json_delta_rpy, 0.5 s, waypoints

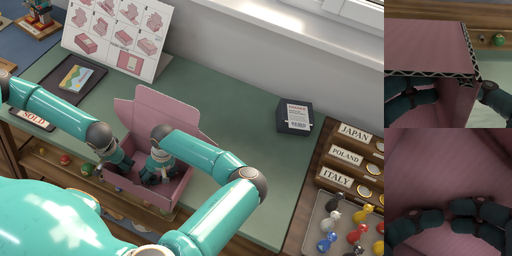R 466 -47 758, 0 1 -100, -70 72 0, 5, tips 0 -12 125, 12 10 126, -12 10 126. L 442 91 788, 31 0 -95, 0 100 0, 21, tips 0 20 128, 12 -20 128, -12 -18 129. Base. Camera -152 -328 1861, 61 20 -77, 44 -89 11

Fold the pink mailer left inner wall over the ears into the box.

{"right": {"position": {"x": -2.5, "y": -1.0, "z": -12.0}, "rotation": {"roll": -0.3, "pitch": 0.5, "yaw": -0.1}, "grip": 0.10, "thumb": {"thumb_x": 0.0, "thumb_y": -3.3, "thumb_z": 4.1}, "index": {"index_x": 0.0, "index_y": 4.7, "index_z": 4.4}, "middle": {"middle_x": 0.0, "middle_y": 4.5, "middle_z": 4.0}}, "left": {"position": {"x": -3.9, "y": 5.0, "z": 0.0}, "rotation": {"roll": -0.1, "pitch": -5.1, "yaw": 0.0}, "grip": 0.03, "thumb": {"thumb_x": 0.0, "thumb_y": -12.0, "thumb_z": -5.2}, "index": {"index_x": 0.0, "index_y": 12.7, "index_z": -3.3}, "middle": {"middle_x": 0.0, "middle_y": 9.5, "middle_z": -2.0}}, "base": {"forward": 0.0, "left": -0.1, "turn_left": 0.0}}
